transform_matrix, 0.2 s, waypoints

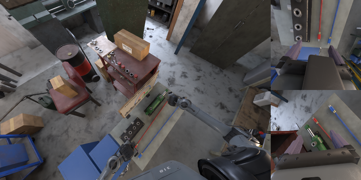R 387 -450 216, 29 -45 -84, -95 -1 -32, 94. L 138 32 197, 0 -14 -99, -91 -40 5, 94. Base. Camera 218 -20 1027, 40 -14 -90, -33 -95 0
right matrix: -0.132 -0.947 0.293 0.387 -0.892 -0.015 -0.451 -0.450 0.432 -0.321 -0.843 0.216; gripper: 0.094
left matrix: 0.405 -0.914 0.004 0.138 -0.904 -0.401 -0.144 0.032 0.134 0.055 -0.990 0.197; gripper: 0.094
base: 0.000 0.000 0.000

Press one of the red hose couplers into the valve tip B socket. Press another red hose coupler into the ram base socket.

right matrix: -0.132 -0.947 0.294 0.387 -0.893 -0.015 -0.449 -0.449 0.430 -0.322 -0.844 0.216
left matrix: 0.405 -0.914 0.005 0.138 -0.905 -0.401 -0.143 0.032 0.133 0.054 -0.990 0.197
base: 0.011 -0.015 0.058
